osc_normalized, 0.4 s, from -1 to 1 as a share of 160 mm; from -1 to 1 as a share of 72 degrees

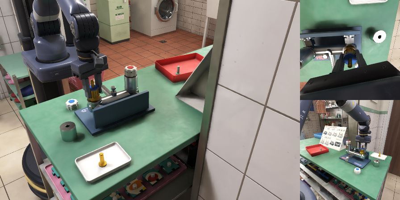R 588 -46 119, 0 0 -100, 18 -98 0, 35. Base. Camera 1280 -358 552, -66 53 -54, 63 78 1

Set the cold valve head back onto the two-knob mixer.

[-0.002, 0.001, -0.002, 0.002, 0.001, -0.040, 0.53, 0.000, 0.000, 0.000]
